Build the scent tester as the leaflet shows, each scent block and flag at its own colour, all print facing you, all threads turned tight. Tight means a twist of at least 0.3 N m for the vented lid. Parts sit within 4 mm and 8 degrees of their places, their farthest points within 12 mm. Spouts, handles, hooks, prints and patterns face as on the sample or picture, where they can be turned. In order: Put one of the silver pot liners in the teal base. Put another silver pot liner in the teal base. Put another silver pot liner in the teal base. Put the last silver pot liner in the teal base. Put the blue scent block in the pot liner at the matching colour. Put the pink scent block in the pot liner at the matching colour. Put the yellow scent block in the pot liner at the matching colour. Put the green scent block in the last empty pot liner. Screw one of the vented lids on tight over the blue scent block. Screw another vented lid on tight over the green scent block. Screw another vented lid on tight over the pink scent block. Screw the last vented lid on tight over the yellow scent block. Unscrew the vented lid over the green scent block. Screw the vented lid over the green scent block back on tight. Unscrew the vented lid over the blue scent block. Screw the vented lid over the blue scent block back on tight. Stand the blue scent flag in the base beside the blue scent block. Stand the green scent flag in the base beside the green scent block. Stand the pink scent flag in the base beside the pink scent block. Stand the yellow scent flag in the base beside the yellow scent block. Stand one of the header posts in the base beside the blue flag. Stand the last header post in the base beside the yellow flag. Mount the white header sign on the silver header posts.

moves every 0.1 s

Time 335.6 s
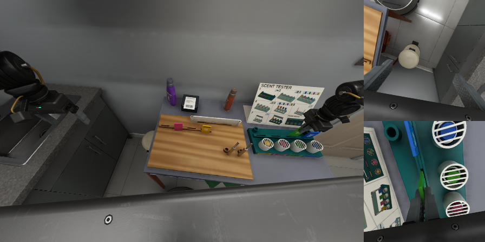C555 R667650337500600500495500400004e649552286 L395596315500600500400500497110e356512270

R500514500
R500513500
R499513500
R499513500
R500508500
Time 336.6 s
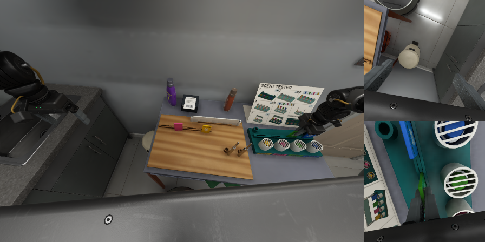C555 R668657338500600500495500400005e647556288 L395596315500600500400500497110e357512271

hold
R500500500
hold
R500492499
R500480500
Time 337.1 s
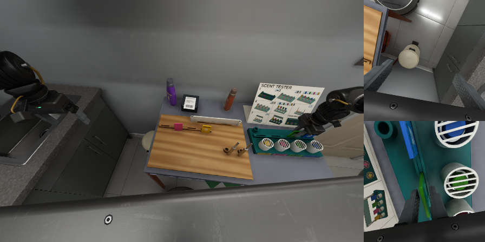C555 R667657337500600500495500400020e647556288 L395596315500600500400500497110e356512270

R498469500e506483492
R495465500e506481491
R485466501500500500503e506482490
R472471502
R457477504500499500500
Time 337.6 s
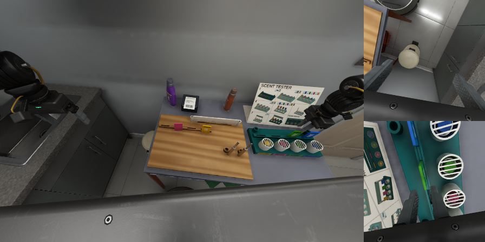C555 R662641338500600501495501400023e650548283 L395596315500600500400500497110e356512271

R447483505500498500500
R442488506
R440492506499498501500
R440496505499497501500
R440498505e489494521
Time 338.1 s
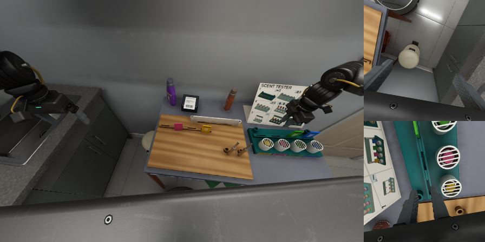C555 R633635341500600500498500400023e649545286 L395596315500600500400500497110e357512270

R439498505500497500500e486493525
R438498505500497500500e482494529
R439500505500497501500e478498531
R440501505499497501500e477498532
R440501505499497501500e473499534
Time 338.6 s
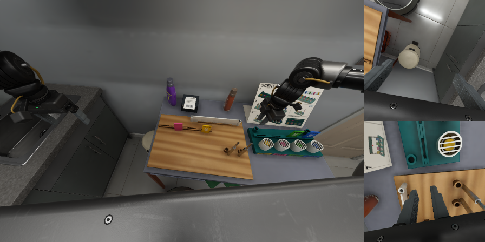C555 R602634343500600500503500400023e639543301 L395596315500600500400500497110e357512270

R440503505500497500500e468498536
R440505505500497500500
R439505505
R440505505500498501500
R440507505500498501500
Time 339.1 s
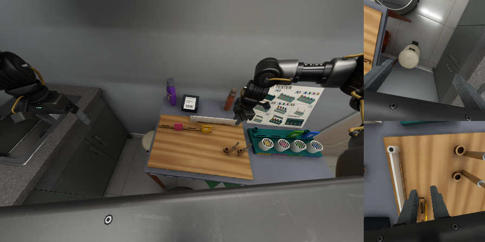C555 R572637346500600500508500400023e620544319 L395596315500600500400500497110e357512270

R441508506500498501500
R441508505500498500500e450506527
R441508505e447504524 Le500500499
R441509505500499500500e445506521
R440508507
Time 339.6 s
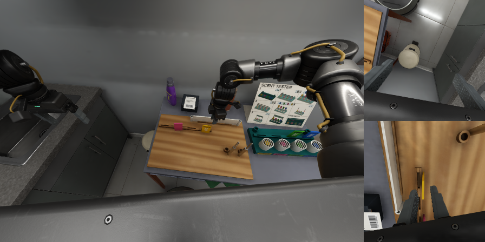C555 R541641349500600500510500401023e594547332 L395596315500600500400500497110e357511270

R441511505500499500500
R441510506501498500500
R441511505
R443511506500499501500
R442512505500499501500e442511499
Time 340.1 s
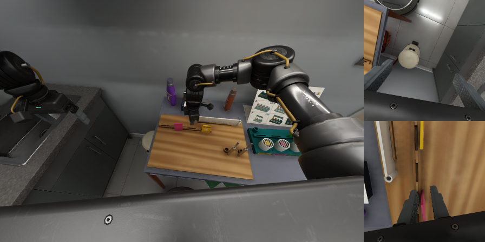C555 R511647351500600500512500401023e564553337 L395596315500600500400500497110e357512270

R451512505e449509496
R462511503e458506495
R478508502e476506496
hold
hold
